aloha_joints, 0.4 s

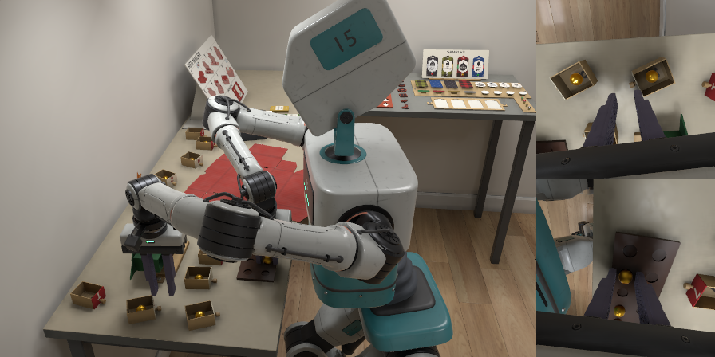R joints 106 4 -95 118 111 -91 31, 244 -27 823, -5 -25 -97, 99 -17 0, 31. L joints 121 23 -120 90 -60 75 -39, 483 111 859, 0 -1 -100, 100 -9 0, 28. Torso joints 216. Base. Camera 255 989 1649, -2 -86 -50, -100 4 -3
[2.113, 0.400, -2.086, 1.574, -1.051, 1.315, -0.686, 0.22, 1.857, 0.069, -1.664, 2.059, 1.931, -1.596, 0.544, 0.24, 0.216, 0.000, 0.000, 0.000]

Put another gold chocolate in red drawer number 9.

[2.113, 0.400, -2.086, 1.574, -1.051, 1.315, -0.686, 0.22, 1.857, 0.065, -1.665, 2.056, 1.932, -1.599, 0.546, 0.19, 0.216, 0.000, 0.000, 0.000]
